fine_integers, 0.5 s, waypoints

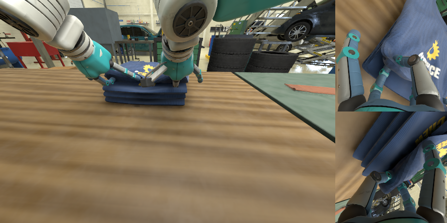R 508 -25 79, 71 -4 -71, 71 -4 71, 3, tips 0 -1 122, 75 0 122, 0 15 122, -75 0 122. L 524 178 79, 70 -4 -71, 71 -4 71, 3, tips 0 14 123, 75 0 122, 0 -3 121, -83 0 119. Base. Head 0 34. Camera 166 0 194, 82 0 -57, 0 -100 0
50842,-2469,7882,18026,17043,7072,277,0,-143,12160,7548,0,12198,0,1473,12201,-7531,0,12177,52424,17769,7884,18019,17033,6997,339,0,1367,12277,7477,0,12229,0,-312,12055,-8322,0,11869,0,0,0,5,6011

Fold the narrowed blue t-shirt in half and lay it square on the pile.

50591,-2678,8148,18029,17047,7069,6477,0,-4014,12245,9365,0,11048,0,3962,12253,-9556,0,10907,52148,17960,8108,18023,17043,6988,6495,0,3895,12277,9381,0,11079,0,-4115,12275,-9500,0,10983,-5,0,0,11,6010
